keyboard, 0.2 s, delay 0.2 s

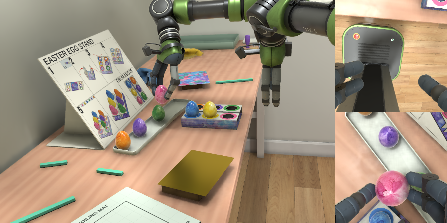R -46 345 1017, -27 95 -16, -52 -1 85, 34, tips 0 -26 145, 12 26 147, -12 25 146. L 231 320 857, 4 99 13, 31 -14 94, 65, tips 0 41 141, 12 -40 142, -12 -41 142. Base. Camera 462, -3 37 93, 100 9 0

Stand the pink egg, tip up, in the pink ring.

R> d38 r1 s4 e8 x15 L> x1
